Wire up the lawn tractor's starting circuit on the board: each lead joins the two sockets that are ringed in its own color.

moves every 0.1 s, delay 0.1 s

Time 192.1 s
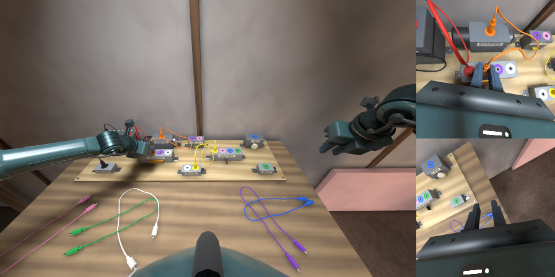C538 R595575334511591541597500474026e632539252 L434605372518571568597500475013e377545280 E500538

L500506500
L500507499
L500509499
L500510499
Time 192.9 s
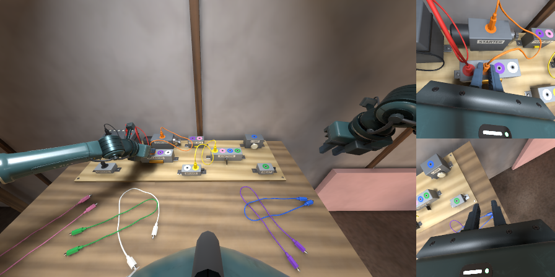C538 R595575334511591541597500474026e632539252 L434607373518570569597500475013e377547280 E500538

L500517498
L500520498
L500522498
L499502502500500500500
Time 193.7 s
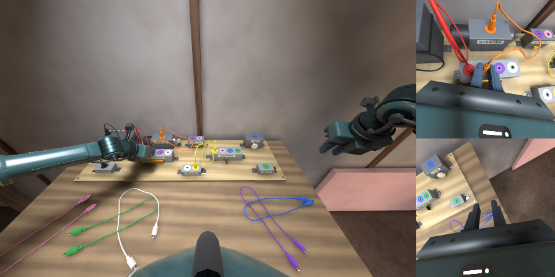C538 R595575334511591541597500474026e632539252 L434607372518569570597500475013e377547279 E500538

hold
L500500502
L500499502
L500498502
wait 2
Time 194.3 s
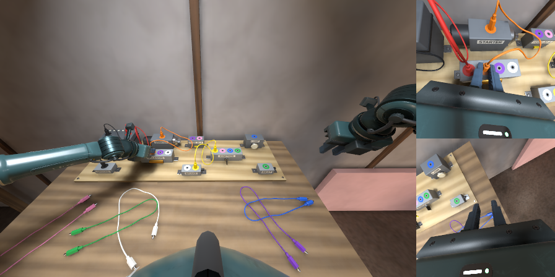C538 R595575334511591541597500474026e632539252 L434607372518569570597500475013e377547279 E500538

L500498502501500500510
L500498502501500500508
hold
hold
R496500498498501501500 L499495495500499500500
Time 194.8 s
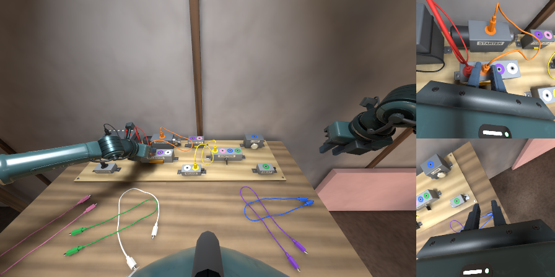C538 R595575334511591541597500474026e632539252 L434607373518569570597500475021e377547279 E500538

R488499496494504502500 L496485488499498500500
R478498493490507503500 L491475480496495501500
R470497491487510504500 L486469473493490501500
R467497489486511505500 L480468468490486501505
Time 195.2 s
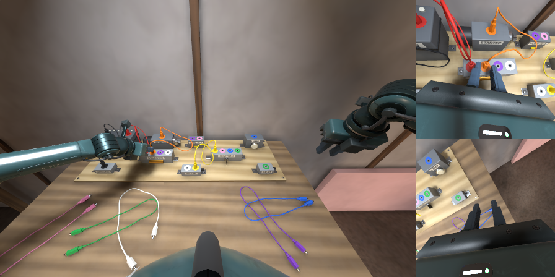C538 R590575333510594533595500469026e631540258 L432601368515571569598500478021e375544276 E500538

R466496489486511506500 L473470466489485501500
R465496489486511507500 L468473466489485501500
R464495489486511507500 L466475465489485500500
R464495489486511508500 L466476465489485499500
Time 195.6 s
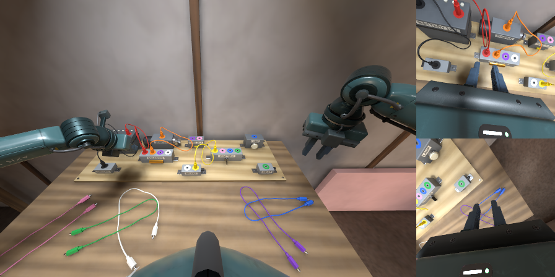C538 R576573328506599512588500453026e625540272 L421588354501580560600500499026e370539266 E500538

R464496489486512509500e487497522 L466476465489485499500
R468496490488511508500 L469478468490487499500
R473496492490508507500e492492511 L474482473492489499500e498498488
R482497495494505506500e495494506 L482488482494492499500e498499487
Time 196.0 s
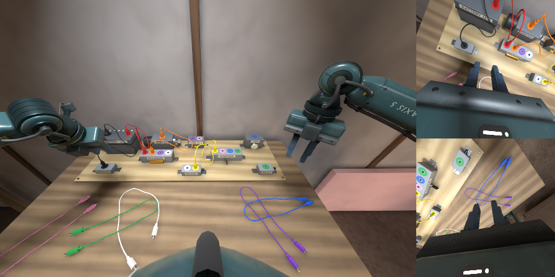C538 R561572323494600492579500439026e619539282 L407578339491588547598500519026e366537255 E500538

R492499499497503503500e498497502 L492495492
L498499498
R500500500
hold
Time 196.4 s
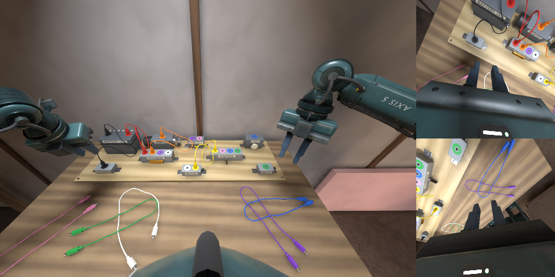C538 R556571322489598486576500435026e618537284 L403575334489590542597500526026e365537252 E500538

hold
hold
B499502500
B498507500
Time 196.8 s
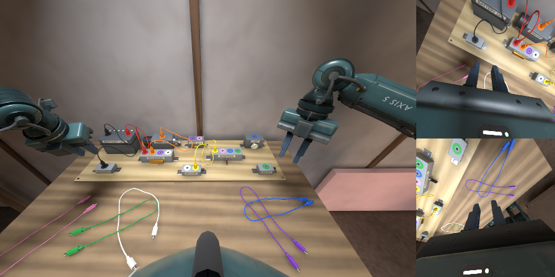C538 R556571322489598486576500435026e618537284 L403575334489590541597500526026e365537252 E500538

B496512500
B495516500
B494520500
B493524500
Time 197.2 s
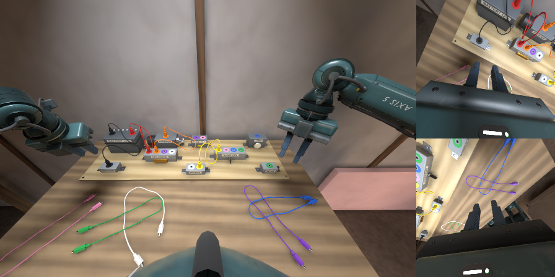C538 R556571322489598486576500435026e619537284 L403575334489590541597500526026e366537252 E500538

B491528499
B490532499
B489534500
B489536500
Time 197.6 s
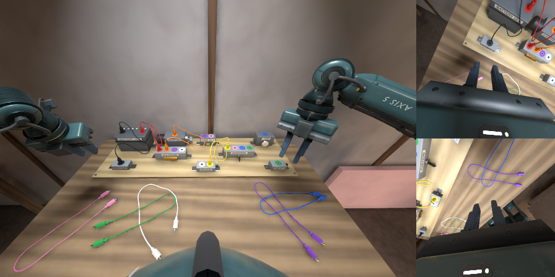C538 R556571322489598486576500435026e620537284 L403575334489590541597500526026e367537252 E500538

B488537500
B488538499
B488538499
B488538500
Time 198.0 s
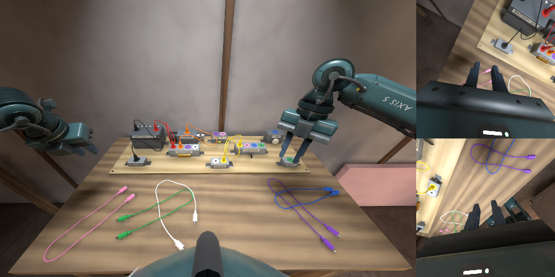C538 R556571322489598486576500435026e620537284 L403575334489590541597500526026e367537252 E500538

B488537500
B489536500
B490533499
B491530499
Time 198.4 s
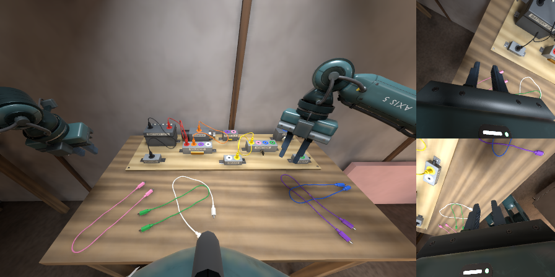C538 R556571322489598486576500435026e620537284 L403575334489590542597500526026e367537252 E500538

B492527500
B493524500
B494520500
B495515500
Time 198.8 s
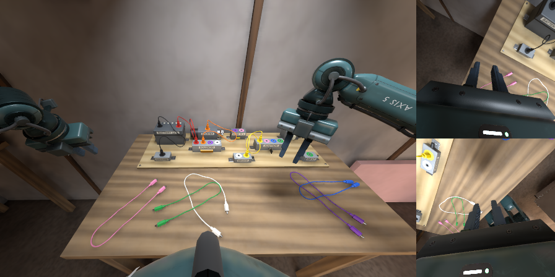C538 R556571322489598486576500435026e619537284 L403575334489590541597500526026e367537252 E500538

B496510500
B498506500
hold
hold
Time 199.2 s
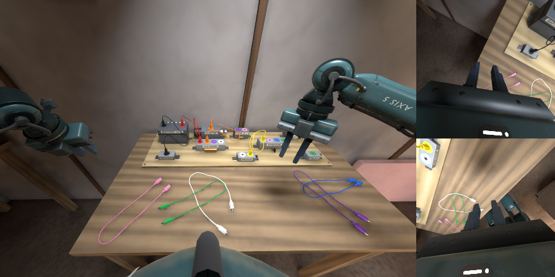C538 R556571322489598486576500435026e618537284 L403575334489590542597500526026e366537252 E500538

hold
hold
hold
R487506497498502502500
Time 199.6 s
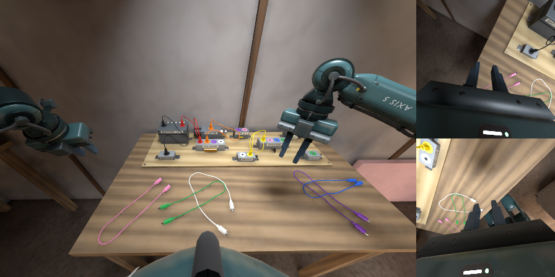C538 R556571322489598486576500435026e618537284 L403575334489590541597500526026e365537252 E500538

R473512494496504503500
R459517491494505505500
R451520489494506506500
R447523488493507507500
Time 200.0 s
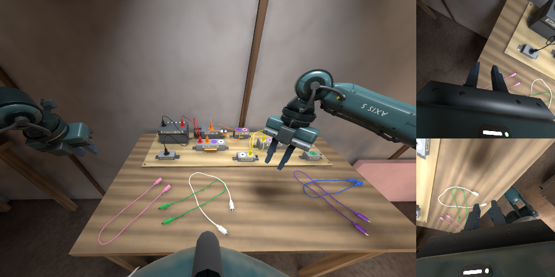C538 R543576319482597481572500431026e615540288 L403575334489590541597500526026e365537252 E500538

R448523488493507507500
R447522488493507508500e478513518
R447522488494507508500e478516516
R447522489494507508500e477518515
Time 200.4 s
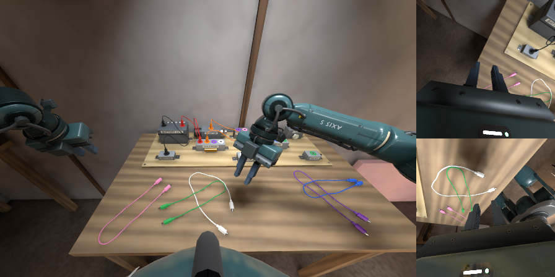C538 R521586314470592474565499424026e605546296 L403575334489590541597500526026e365537252 E500538

R447522489494508508500
R447522490494508508500
R447522490495507509500
R448522490496507509500
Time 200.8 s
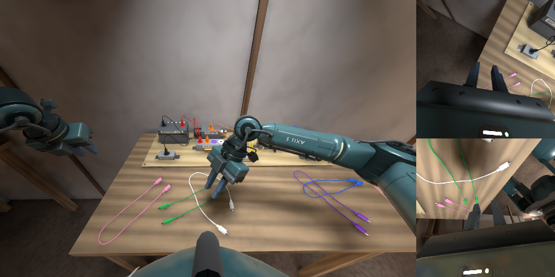C538 R498595309457585470557499418026e594554302 L403575334489590541597500526026e365537252 E500538

R448522490496507509500
R448522490495507509500
R451524491495507509500
R463526493497506507500
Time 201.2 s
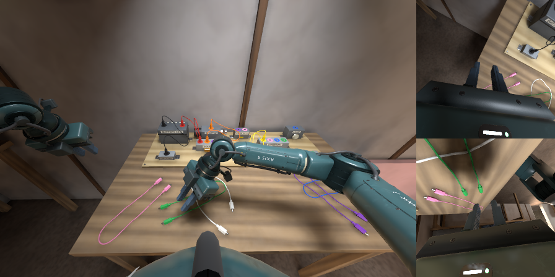C538 R476605305444576468548499412026e581565305 L403575334489590541597500526026e365537252 E500538

R476527495498505506500
R487523497499504504500
R494517498
R497509499
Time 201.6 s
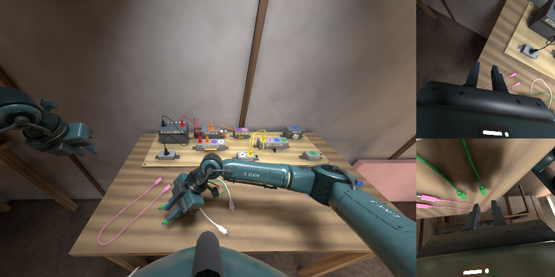C538 R466615302436571470542500409026e575574303 L403575334489590541597500526026e365537252 E500538

R499505500
hold
R500501500
hold
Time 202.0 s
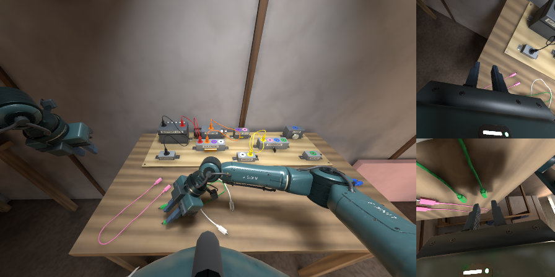C538 R466617302436571470542500409026e574576303 L403575334489590541597500526026e365537252 E500538

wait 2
R500503500
R500507499
R500510498
R500511499500499501500
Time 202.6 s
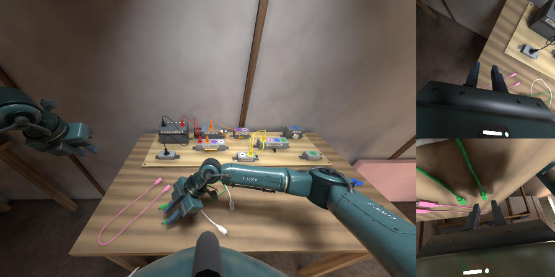C538 R466619302436571470542500409026e574576302 L403575334489590541597500526026e365537252 E500538

R500512500
R500511500500500500500
R499508500
R500506500
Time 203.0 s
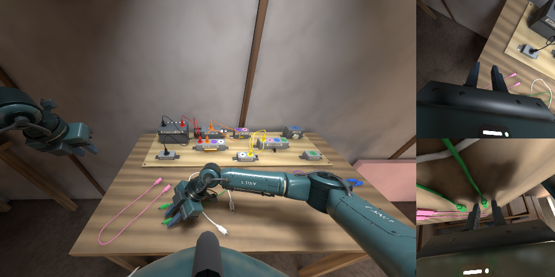C538 R466623302436571470543500410026e574579301 L403575334489590541597500526026e365537252 E500538

hold
R500501500
R500501500500500500474
hold
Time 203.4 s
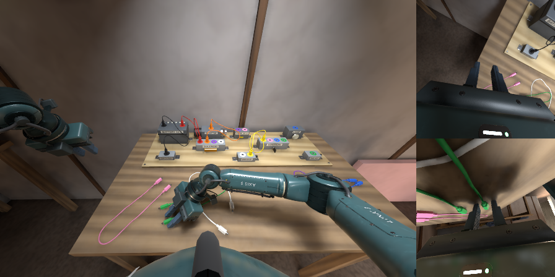C538 R465624302436571470543500410025e573579301 L403575334489590542597500526026e365537252 E500538

hold
hold
hold
hold
R503488502501500499500
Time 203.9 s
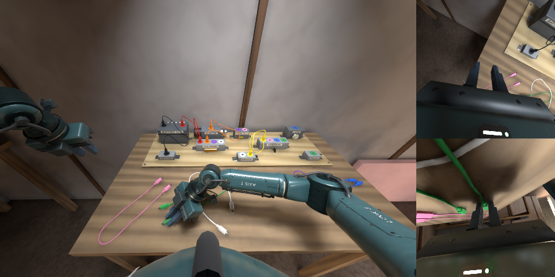C538 R466624301436570469543500410013e573580301 L403575334489590541597500526026e365537252 E500538

R508474504501499497500
R519464506503496494500
R531464506505494491500
R544473506506493489500
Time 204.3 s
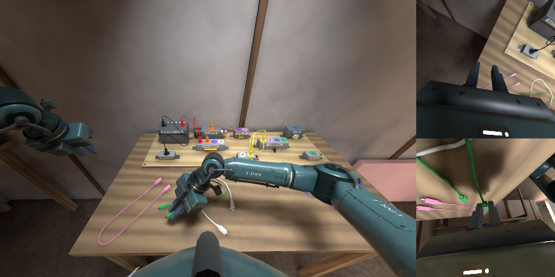C538 R471613303441575470546501411013e576573303 L403575334489590541597500526026e365537252 E500538

R553485505506493489500
R557491505506493489500
R558492504506493489500
R558492505506492489500e533476489
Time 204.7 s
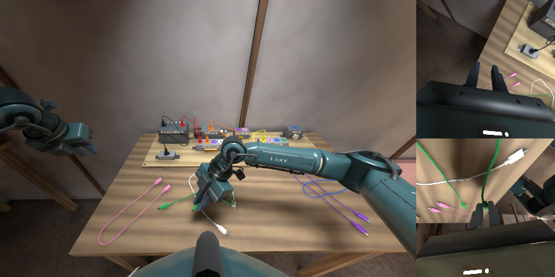C538 R491607305455585472553501416013e588562303 L403575334489590541597500526026e365537252 E500538

R558493505507492489500
R558493505507493490500
R558493505508493490500
R558492506508493490500
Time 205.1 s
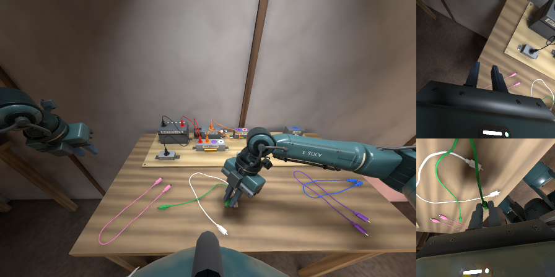C538 R515604307471593478562501422013e603553297 L403575334489590541597500526026e365537252 E500538

R558492506508493490500
R558492506508493491500
R558491506509493491500
R558491506509493491500
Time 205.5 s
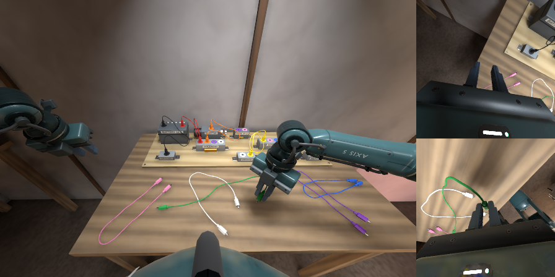C538 R543600310488599489571501429013e616547286 L403575334489590541597500526026e365537252 E500538

R557491507509493491500
R556491509509493491500
R555491512510493492500
R552491520510493492500
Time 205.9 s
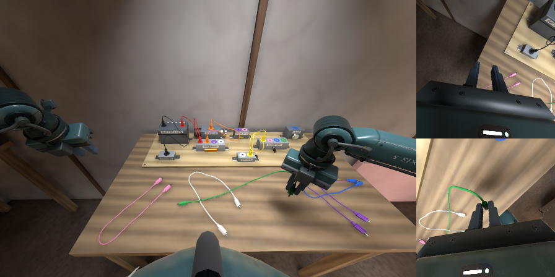C538 R567596314501600502578501437013e626543270 L403575334489590541597500526026e365537252 E500538

R547491530510493492500
R536492543510493493500e501495499
R525493551511493493500
R515494556511493493500
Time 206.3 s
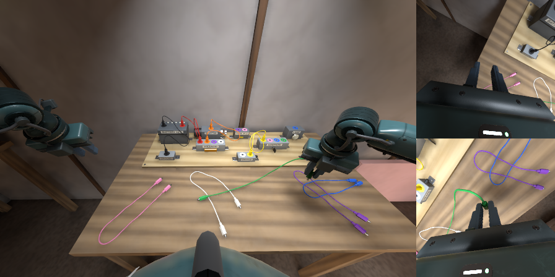C538 R585592328510598517584501446013e630541261 L403575334489590542597500526026e365537252 E500538

R508494559512493493500
R505495560512493494500
R503495560512493494500
R503495559512493495500
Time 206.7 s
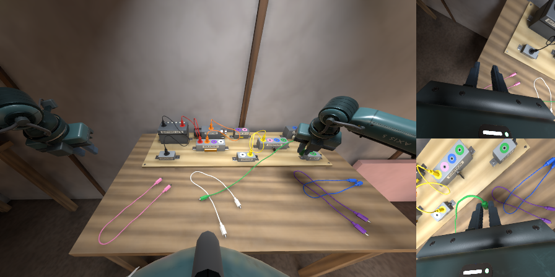C538 R589590349516593532589500454013e625541272 L403575334489590541597500526026e365537252 E500538

R503495559512493495500e485500524
R503495560513493495500e483498525
R503495559513493495500e482501524
R505503555513493496500
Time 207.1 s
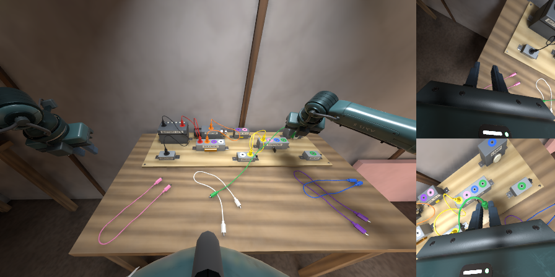C538 R592588377520584551593500464013e619541283 L403575334489590541597500526026e365537252 E500538

R508513548512493497500
R510522529511494497500
R510526511509495498500
R508524501506497499500
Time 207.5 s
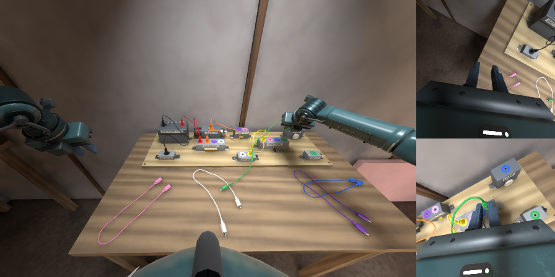C538 R596593393519574565596500473013e613545289 L403575334489590541597500526026e365537252 E500538

R505518499
R502511499
R502506499500500500500
hold
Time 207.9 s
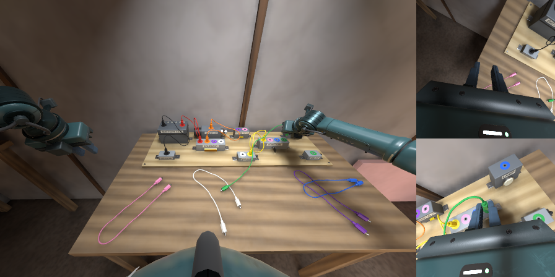C538 R598600393517571568597500475013e615549286 L403575334489590541597500526026e365537252 E500538

hold
hold
hold
hold
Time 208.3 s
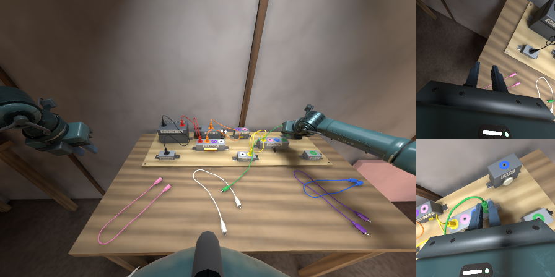C538 R599600393518571568597500475013e615549286 L403575334489590541597500526026e365537252 E500538

hold
hold
R500501501
R499503502
R499505502499500500500
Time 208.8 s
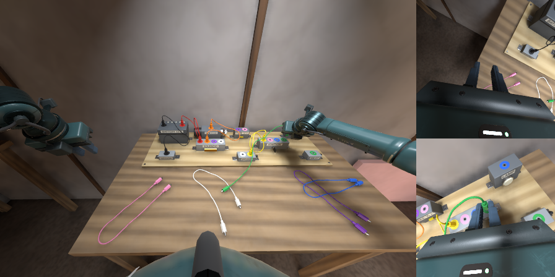C538 R599600393517571568597500475013e615549286 L403575334489590541597500526026e365537252 E500538

R499505502
R499505502499500500500
R500506502
R500506501
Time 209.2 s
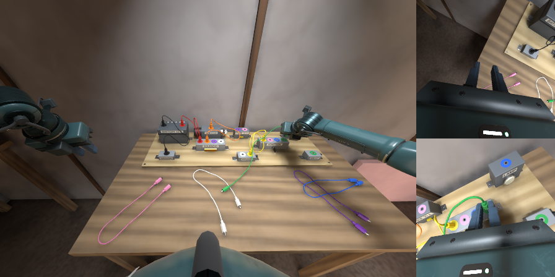C538 R598602394518572567597500475013e614549288 L403575334489590541597500526026e365537252 E500538

R500506501
R500505501
R500505500
R500504500
